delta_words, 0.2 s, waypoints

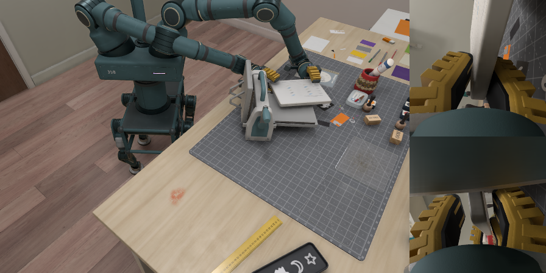R 282 688 939, 67 0 -74, 0 100 0, 32. L 447 690 948, 11 -1 -99, 0 100 -1, 10. Camera 769, 0 73 69, 100 0 0

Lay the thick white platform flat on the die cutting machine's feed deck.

R left 3 away 3 tipaway 0 close 2 L up 1 near 10 cw 1 close 6
